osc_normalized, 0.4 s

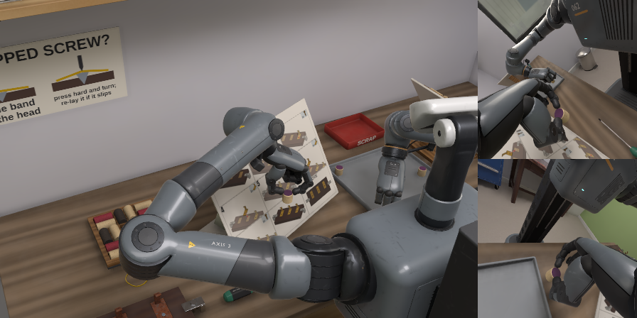R 354 -207 836, 0 -1 -100, -71 70 0, 8, tips 16 28 108, 25 61 109, 6 44 65, -13 41 58. L 380 97 978, 0 0 -100, 18 98 0, 8, tips 17 -28 108, 25 -61 109, 6 -44 65, -13 -42 58. Base. Camera -441 627 1793, 72 -35 -60, -43 -90 1

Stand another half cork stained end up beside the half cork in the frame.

[0.030, 0.251, 0.020, 0.005, 0.000, -0.165, 1.00, 0.000, 0.000, 0.000, 0.000, 0.000, 0.000, 0.000, 0.000, 0.000, -0.001, 0.008, -0.008, 0.038, 0.448, 0.365, 0.002, -0.003, 0.332, 1.00, 0.000, 0.000, 0.000, 0.000, 0.000, 0.000, 0.000, -0.006, -0.010, 0.000, 0.000, 0.000, 0.000, 0.000, 0.000]
